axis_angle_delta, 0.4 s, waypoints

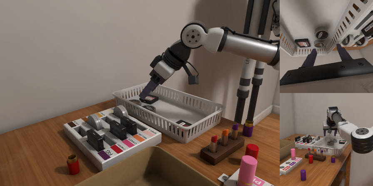R 770 -281 87, 18 -58 -80, 96 29 0, 66. Camera 1246 111 316, -69 -63 -36, -66 75 -3

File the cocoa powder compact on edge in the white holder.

position: -0.8 -0.2 -1.0; rotation: -0.19 0.02 -0.98 2.6
